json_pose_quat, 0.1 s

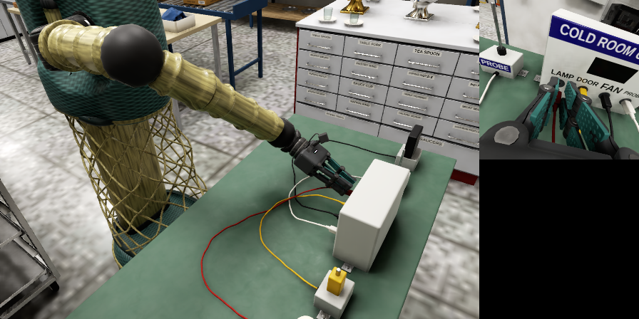R 909 7 933, 90 0 -43, 0 -100 0, 13. Camera 1130 -726 1583, -50 62 -60, 81 59 -6
{"arm": {"position": [0.909, 0.007, 0.933], "rotation": [0.003, -0.847, 0.000, -0.532], "gripper": 0.013}}

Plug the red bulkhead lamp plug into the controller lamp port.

{"arm": {"position": [0.921, 0.006, 0.933], "rotation": [0.003, -0.845, 0.000, -0.536], "gripper": 0.000}}
